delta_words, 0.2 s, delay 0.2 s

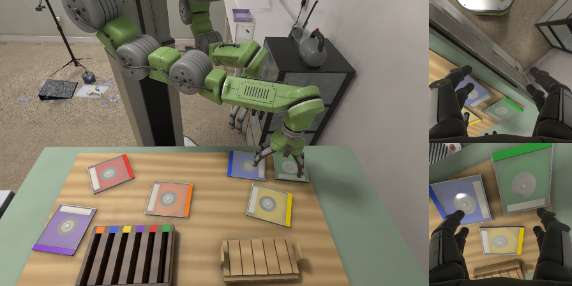R 229 583 432, 0 100 0, 96 0 -28, 126, tips 18 -71 147, 18 72 147, -18 71 147, -18 -71 147. L 147 577 630, 7 99 -7, 75 -1 66, 100, tips 18 59 147, 18 -58 147, -18 -59 147, -18 59 147. Base. Camera 662, 3 75 67, 100 -4 0

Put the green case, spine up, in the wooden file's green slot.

R right 0 tipaway 0t500501500i500499500m500499500r500501500 L right 1 tipaway 0 open 1t500500500i500500500m500500500r500500500 B511490597
